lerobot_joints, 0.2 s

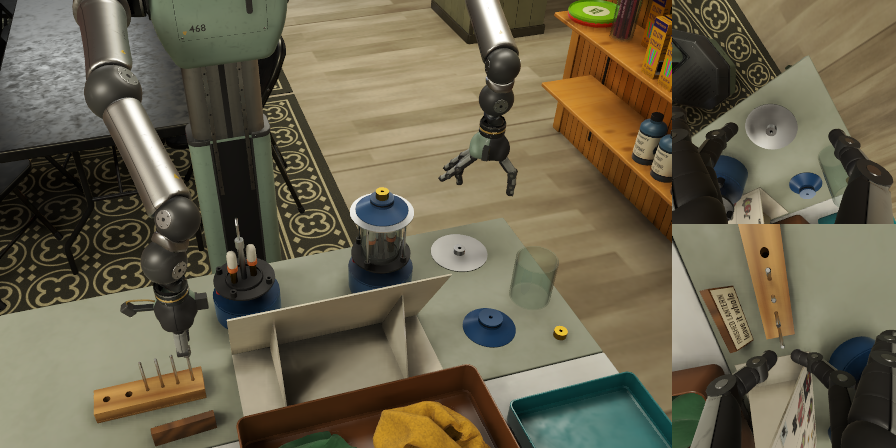R joints 84 4 -135 33 -61 36 -46, 663 -198 142, -10 0 -99, -99 8 10, 15, tips 0 -17 145, 23 101 131, 0 16 146, -23 103 129. L joints 94 86 -122 96 -61 -3 -29, 377 560 159, 1 0 -100, 62 78 1, 106, tips 0 63 145, 23 -102 129, 0 -61 147, -23 -101 131. Torso joints 899. Base. Camera 1596 -135 1146, -75 20 -63, 27 96 -2
{"right_j1.pos": 83.7, "right_j2.pos": 4.0, "right_j3.pos": -134.7, "right_j4.pos": 33.0, "right_j5.pos": -60.7, "right_j6.pos": 35.9, "right_j7.pos": -46.2, "right_grip.pos": 12, "right_thumb_x.pos": 0.0, "right_thumb_y.pos": -17.1, "right_thumb_z.pos": 145.0, "right_index_x.pos": 23.0, "right_index_y.pos": 100.7, "right_index_z.pos": 130.9, "right_middle_x.pos": 0.0, "right_middle_y.pos": 15.6, "right_middle_z.pos": 146.4, "right_ring_x.pos": -23.0, "right_ring_y.pos": 102.6, "right_ring_z.pos": 128.9, "left_j1.pos": 93.5, "left_j2.pos": 85.8, "left_j3.pos": -121.9, "left_j4.pos": 96.5, "left_j5.pos": -61.0, "left_j6.pos": -3.0, "left_j7.pos": -28.5, "left_grip.pos": 84, "left_thumb_x.pos": 0.0, "left_thumb_y.pos": 62.5, "left_thumb_z.pos": 145.2, "left_index_x.pos": 23.0, "left_index_y.pos": -102.1, "left_index_z.pos": 129.4, "left_middle_x.pos": 0.0, "left_middle_y.pos": -61.3, "left_middle_z.pos": 146.6, "left_ring_x.pos": -23.0, "left_ring_y.pos": -100.7, "left_ring_z.pos": 130.9, "t1.pos": 899.3, "forward.pos": 0.0, "left.pos": 0.0, "turn_left.pos": 0.0}

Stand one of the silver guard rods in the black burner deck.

{"right_j1.pos": 82.3, "right_j2.pos": 2.7, "right_j3.pos": -136.8, "right_j4.pos": 30.2, "right_j5.pos": -60.0, "right_j6.pos": 38.4, "right_j7.pos": -46.4, "right_grip.pos": 12, "right_thumb_x.pos": 0.0, "right_thumb_y.pos": -17.8, "right_thumb_z.pos": 145.0, "right_index_x.pos": 23.0, "right_index_y.pos": 103.0, "right_index_z.pos": 128.7, "right_middle_x.pos": 0.0, "right_middle_y.pos": 15.9, "right_middle_z.pos": 146.5, "right_ring_x.pos": -23.0, "right_ring_y.pos": 102.7, "right_ring_z.pos": 128.8, "left_j1.pos": 93.5, "left_j2.pos": 85.7, "left_j3.pos": -121.9, "left_j4.pos": 96.4, "left_j5.pos": -61.0, "left_j6.pos": -3.0, "left_j7.pos": -28.6, "left_grip.pos": 84, "left_thumb_x.pos": 0.0, "left_thumb_y.pos": 62.4, "left_thumb_z.pos": 145.3, "left_index_x.pos": 23.0, "left_index_y.pos": -101.9, "left_index_z.pos": 129.1, "left_middle_x.pos": 0.0, "left_middle_y.pos": -61.2, "left_middle_z.pos": 146.7, "left_ring_x.pos": -23.0, "left_ring_y.pos": -103.4, "left_ring_z.pos": 128.3, "t1.pos": 899.3, "forward.pos": 0.2, "left.pos": -0.1, "turn_left.pos": 0.0}
